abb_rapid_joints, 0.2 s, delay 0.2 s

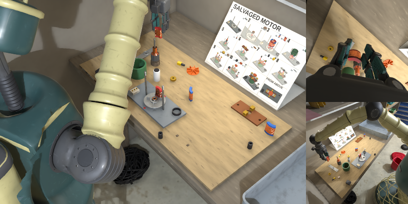R joints 127 -10 13 64 -5 -62 22, 923 13 142, 1 0 -100, -6 -100 0, 38. Torso joints 592. Base. Camera -371 -651 1068, 62 35 -70, 46 -89 -3
MoveAbsJ [127.4,-10.0,13.2,64.2,-5.4,-62.1,21.8], vmax, fine, tool0;
g_MoveTo 38.0;
Set_torso [592.0];
Set_base [0.0,0.0,0.0];

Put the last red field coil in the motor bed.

MoveAbsJ [135.9,2.7,20.7,84.0,-19.5,-55.6,-14.2], vmax, fine, tool0;
g_MoveTo 28.3;
